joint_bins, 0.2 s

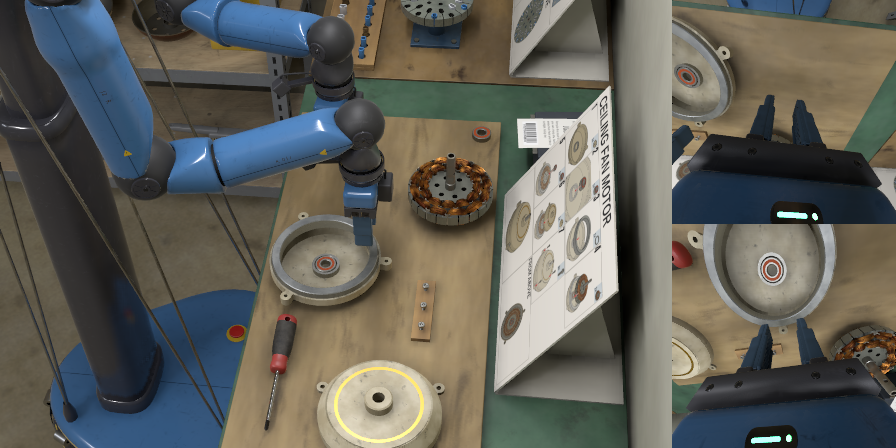R joints -17 2 100 0 -101 15, 432 -111 112, 0 -1 -100, -2 100 -1, 36. L joints -27 -6 109 1 -103 22, 361 69 120, 0 -2 -100, 9 100 -2, 28. Torso joints 828. Base. Camera 640 -1313 1436, -14 67 -73, 99 15 -6

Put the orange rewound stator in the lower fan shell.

115 151 108 129 124 139 98 156 119 146 127 119 91 76 128 128 128 128
